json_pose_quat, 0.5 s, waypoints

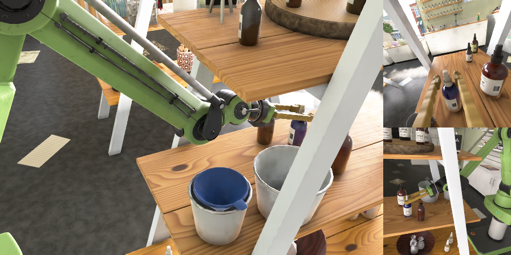R 934 104 113, 94 5 -34, 5 -100 -1, 34. Camera 310 -554 656, 33 75 -57, 91 -40 -1
{"arm": {"position": [0.934, 0.104, 0.113], "rotation": [0.018, -0.819, -0.016, -0.574], "gripper": 0.034}}

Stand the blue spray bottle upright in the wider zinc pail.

{"arm": {"position": [0.933, 0.104, 0.114], "gripper": 0.000}}
